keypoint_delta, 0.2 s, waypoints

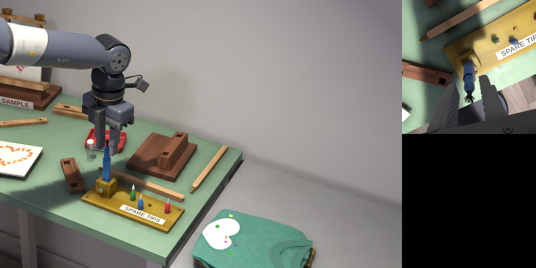R -137 708 1067, 0 100 0, 82 0 -58, 28. Camera 850, 6 52 85, 99 -11 0

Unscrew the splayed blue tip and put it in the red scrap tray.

R500506500501501501499501498
